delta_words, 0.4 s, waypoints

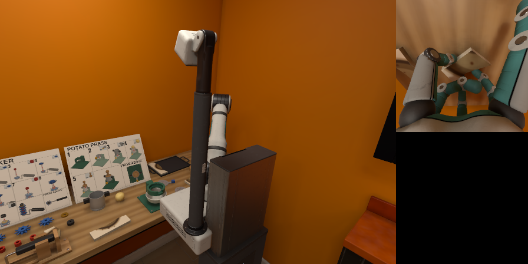R 170 727 1420, 0 100 0, 29 0 96, 46, tips 0 -29 145, 112 -37 129, 17 26 148, -19 27 149, 20 6 93. Base. Camera 767, 2 34 94, 100 -5 0

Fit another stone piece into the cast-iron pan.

R left 25 up 75 near 14 tipaway 3 ccw 10 tipright 1 close 15t500506498i500500500m499495498r501496499l500500500
